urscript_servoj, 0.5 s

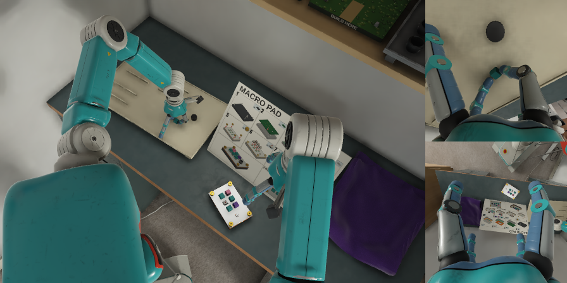R joints 122 17 -60 52 109 -115 -21, 419 35 559, 0 0 -100, -1 100 0, 126, tips 0 -73 123, 72 0 123, 0 72 123, -72 0 123. L joints 56 92 -106 98 -87 37 -33, 297 566 43, -1 0 -100, 67 -74 -1, 21, tips 0 17 123, 96 0 108, 0 -17 123, -94 0 111. Torso joints 475. Base. Camera 194 -184 1245, 15 46 -88, 97 -25 4
servoj([2.1242, 0.2973, -1.0488, 0.9091, 1.9002, -2.0036, -0.3664]) # right
rq_move(0) # right
set_thumb([0.000, -0.073, 0.123]) # right
set_index([0.072, 0.000, 0.123]) # right
set_middle([0.000, 0.072, 0.123]) # right
set_ring([-0.072, 0.000, 0.123]) # right
servoj([0.9749, 1.6113, -1.8425, 1.7117, -1.5173, 0.6425, -0.5723]) # left
rq_move(213) # left
set_thumb([0.000, 0.017, 0.123]) # left
set_index([0.096, 0.000, 0.108]) # left
set_middle([0.000, -0.017, 0.123]) # left
set_ring([-0.094, 0.000, 0.111]) # left
set_torso([0.475])
set_base([0.000, 0.000, 0.0000])

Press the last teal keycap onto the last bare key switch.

servoj([0.9695, 1.6060, -1.8431, 1.7066, -1.5197, 0.6357, -0.5707]) # left
rq_move(233) # left
set_thumb([0.000, 0.013, 0.123]) # left
set_index([0.096, 0.000, 0.109]) # left
set_middle([0.000, -0.012, 0.123]) # left
set_ring([-0.097, 0.000, 0.108]) # left
